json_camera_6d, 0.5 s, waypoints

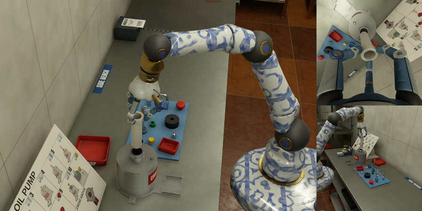R -64 31 1266, -24 75 62, -97 -14 -20, 37, tips 0 -26 146, 23 13 146, -23 13 146. Base. Camera 1159, 2 -76 -65
{"arm": {"position": [-0.064, 0.031, 1.266], "rotation": [0.063, 0.647, -0.760, -0.969, -0.142, -0.202], "gripper": 0.037, "thumb": [0.000, -0.026, 0.146], "index": [0.023, 0.013, 0.146], "middle": [-0.023, 0.013, 0.146]}, "base": [0.000, 0.000, 0.000]}

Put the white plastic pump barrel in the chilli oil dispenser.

{"arm": {"position": [-0.067, 0.084, 1.306], "rotation": [0.063, 0.642, -0.764, -0.972, -0.133, -0.192], "gripper": 0.022, "thumb": [0.000, -0.013, 0.140], "index": [0.006, 0.004, 0.138], "middle": [-0.006, 0.004, 0.138]}, "base": [0.000, 0.000, 0.000]}
